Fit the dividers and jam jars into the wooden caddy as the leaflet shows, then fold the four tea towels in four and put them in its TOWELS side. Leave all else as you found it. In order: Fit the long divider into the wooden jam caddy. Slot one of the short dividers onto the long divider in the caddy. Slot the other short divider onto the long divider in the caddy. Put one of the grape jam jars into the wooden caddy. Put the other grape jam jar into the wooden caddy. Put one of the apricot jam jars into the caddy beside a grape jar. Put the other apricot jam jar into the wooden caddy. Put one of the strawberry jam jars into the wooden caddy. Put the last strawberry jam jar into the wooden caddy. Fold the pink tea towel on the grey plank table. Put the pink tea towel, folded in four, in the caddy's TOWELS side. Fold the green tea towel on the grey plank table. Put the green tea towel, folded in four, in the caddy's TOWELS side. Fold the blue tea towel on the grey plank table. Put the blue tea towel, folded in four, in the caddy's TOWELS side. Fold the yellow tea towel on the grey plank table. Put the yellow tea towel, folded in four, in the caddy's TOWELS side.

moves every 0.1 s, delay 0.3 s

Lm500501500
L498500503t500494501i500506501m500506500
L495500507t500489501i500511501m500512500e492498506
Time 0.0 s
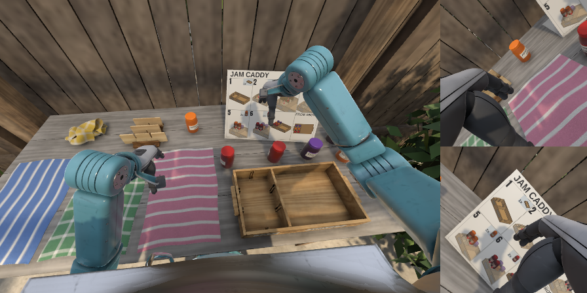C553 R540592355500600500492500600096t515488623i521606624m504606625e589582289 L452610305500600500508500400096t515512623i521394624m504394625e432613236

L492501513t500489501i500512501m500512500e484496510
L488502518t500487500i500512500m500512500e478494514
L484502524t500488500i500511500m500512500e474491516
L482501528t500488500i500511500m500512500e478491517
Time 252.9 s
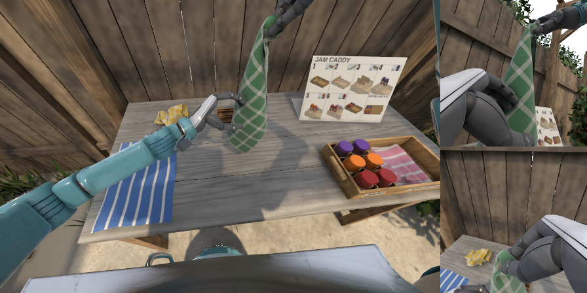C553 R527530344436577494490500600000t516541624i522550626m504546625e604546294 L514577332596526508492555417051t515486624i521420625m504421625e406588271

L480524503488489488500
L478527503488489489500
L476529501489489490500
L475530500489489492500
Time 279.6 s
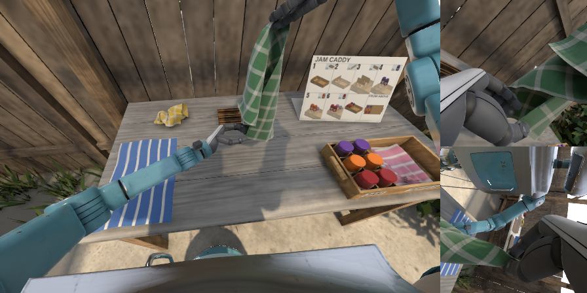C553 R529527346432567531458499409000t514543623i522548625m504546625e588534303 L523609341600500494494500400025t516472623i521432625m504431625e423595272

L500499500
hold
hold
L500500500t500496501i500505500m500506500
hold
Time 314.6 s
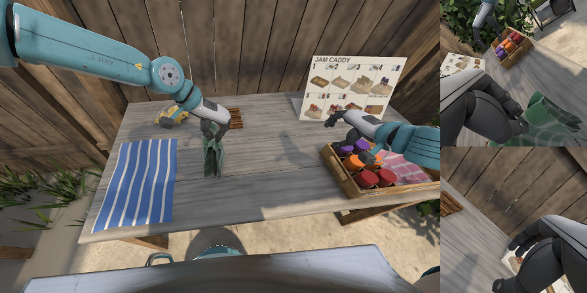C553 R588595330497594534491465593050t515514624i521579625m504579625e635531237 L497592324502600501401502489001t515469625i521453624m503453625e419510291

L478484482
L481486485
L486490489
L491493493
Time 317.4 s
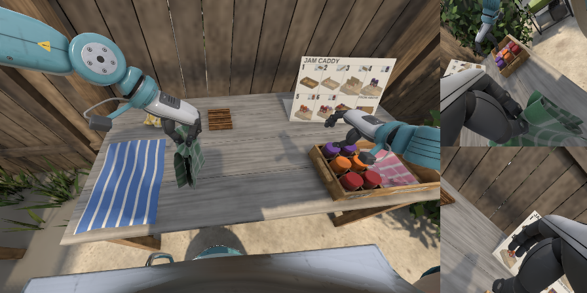C553 R589595330497594534491466593050t515514624i521579625m504579625e635531237 L480580311502600500401502489001t515469625i521453624m503453625e402499276

B501437502
B500434502
B500431502
B501430501
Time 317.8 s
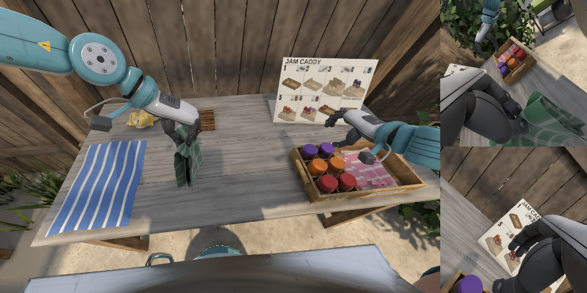C553 R588595330497594534491466593050t515514624i521579625m504579625e635531237 L480580311502600500401502489001t515469625i521453624m503453625e402499276

B501428501
B501428502
R500500500 B501428502
B501429502
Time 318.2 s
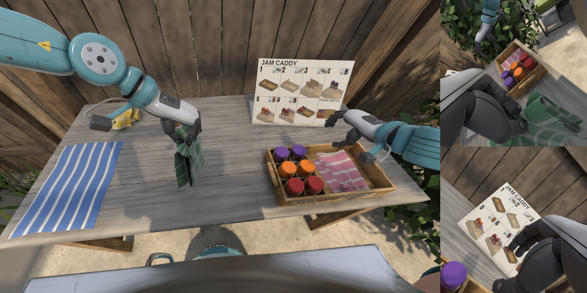C553 R588595330497594534491465593050t515514624i521579625m504579625e635531238 L480580311502600500401502489001t515469625i521453624m503453625e401499276

B501430502
B501432502
B500435501
B500438501
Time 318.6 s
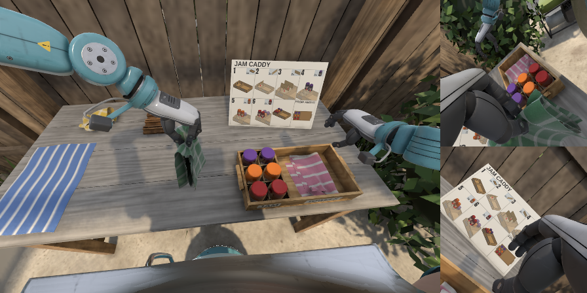C553 R588595330497594534491466593050t515514624i521579625m504579625e635531237 L480580311502600500401502489001t515469625i521453624m503453625e401499276

B501442501
B501447502
L499500501 B501452502
B500457501
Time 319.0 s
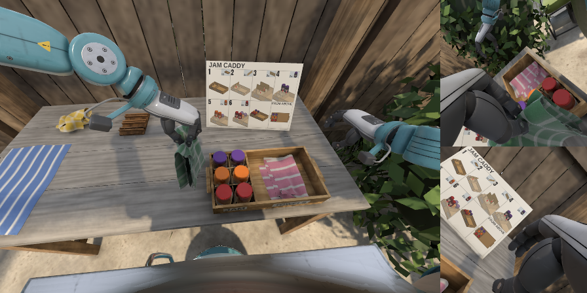C553 R588595330497594534491466593050t515514624i521579625m504579625e635531238 L479580311502600500401502489001t515469625i521453624m503453625e401499276

B500463500
B500469501
B500475501
B500482500
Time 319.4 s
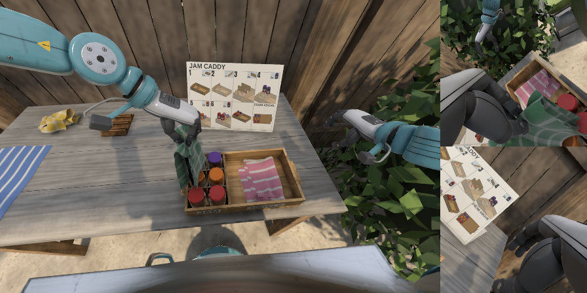C553 R588595330497594534491466593050t515514624i521579625m504579625e635531237 L479580311502600500401502489001t515469625i521453624m503453625e401499276

B500489500
hold
hold
hold
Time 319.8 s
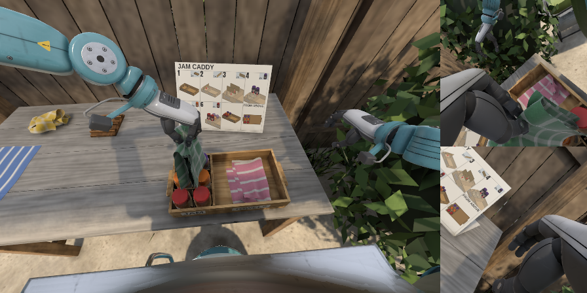C553 R588595330497594534491466593050t515514624i521579625m504579625e635531237 L479580311502600500401502489001t515469625i521453624m503453625e401499276

hold
hold
hold
hold
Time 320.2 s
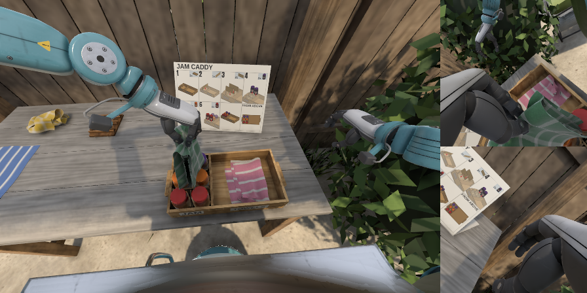C553 R588595330497594534491466593050t515514624i521579625m504579625e635531237 L480580311502600500401502489001t515469625i521453624m503453625e402499276

hold
hold
hold
hold
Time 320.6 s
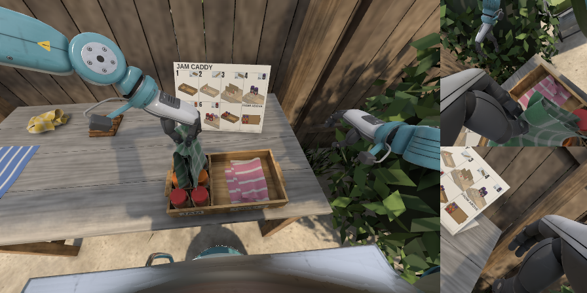C553 R588595330497594534491466593050t515514624i521579625m504579625e635531237 L479580311502600500401502489001t515469625i521453624m503453625e401499276

hold
hold
hold
hold
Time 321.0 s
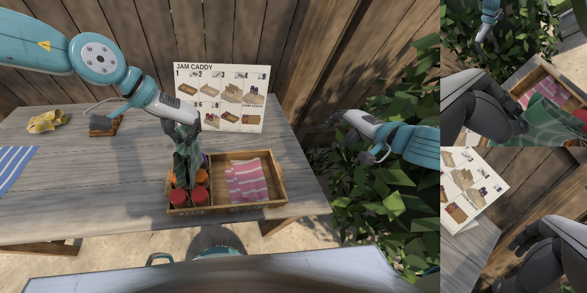C553 R588595330497594534491466593050t515514624i521579625m504579625e635531237 L479580311502600500401502489001t515469625i521453624m503453625e401499276

hold
hold
hold
hold
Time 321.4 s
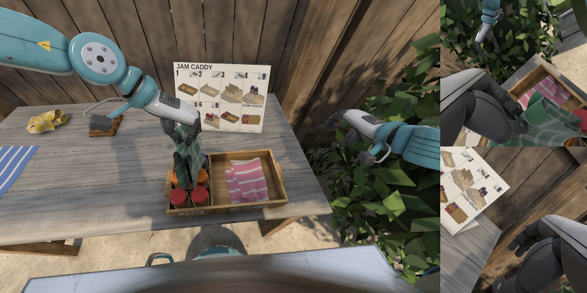C553 R588595330497594534491466593050t515514624i521579625m504579625e635531237 L479580311502600500401502489001t515469625i521453624m503453625e401499276

hold
hold
hold
hold
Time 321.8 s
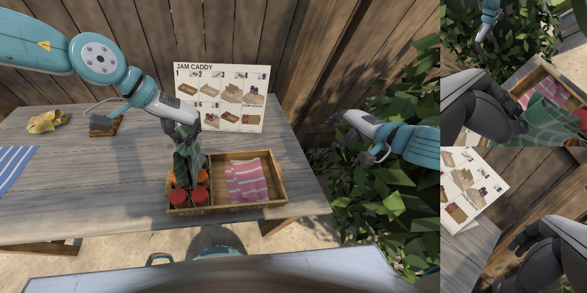C553 R588595330497594534491466593050t515514624i521579625m504579625e635531237 L479580311502600500401502489001t515469625i521453624m503453625e401499276

hold
hold
hold
hold
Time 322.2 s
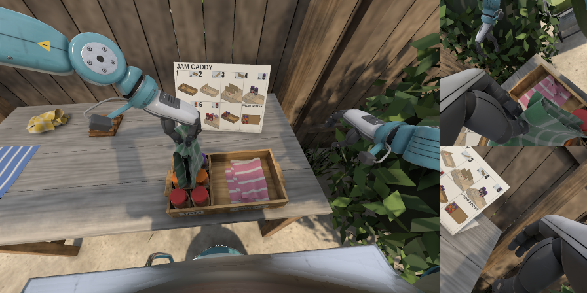C553 R588595330497594534491466593050t515514624i521579625m504579625e635531237 L479580311502600500401502489001t515469625i521453624m503453625e401499276

hold
hold
hold
hold
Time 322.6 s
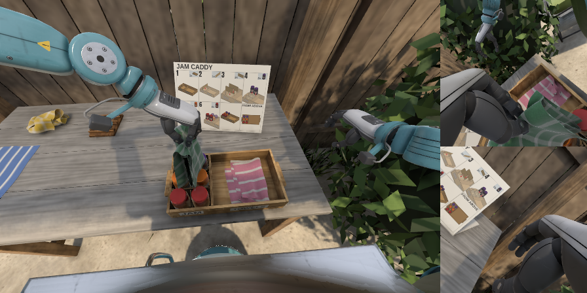C553 R588595330497594534491466593050t515514624i521579625m504579625e635531237 L479580311502600500401502489001t515469625i521453624m503453625e401499276

hold
hold
hold
hold
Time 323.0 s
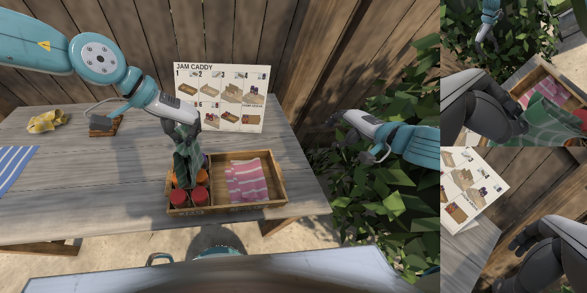C553 R588595330497594534491466593050t515514624i521579625m504579625e635531237 L479580311502600500401502489001t515469625i521453624m503453625e401499276

hold
hold
hold
L496502499
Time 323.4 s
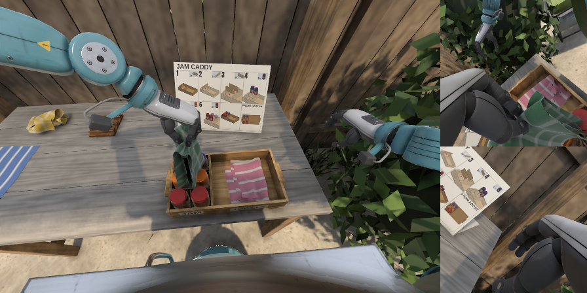C553 R588595330497594534491466593050t515514624i521579625m504579625e635531237 L479580311502600500401502489001t515469625i521453624m503453625e401499276

L492505499500501500500
L488508498500502500500
L488511498500502500500
L498514499
L511517500500501501500
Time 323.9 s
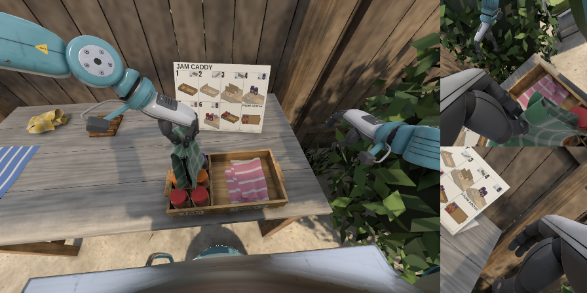C553 R588595330497594534491466593050t515514624i521579625m504579625e635531237 L477581310502600500401502490001t515469625i521453624m503453625e400500276

L520520501499501502500
L524520502500500502500
L525519502500500503500
L526518501500500503500
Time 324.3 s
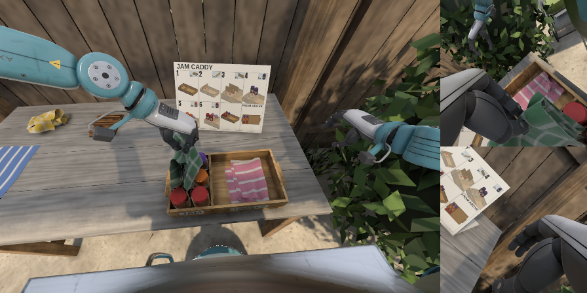C553 R588595330497594534491466593050t515514624i521579625m504579625e635531237 L478587310501600500400501492001t515469625i521453624m503453625e400503278

L527518501500500503500
L527517502500500503500
L527517502500500503500
L526517502500500503500
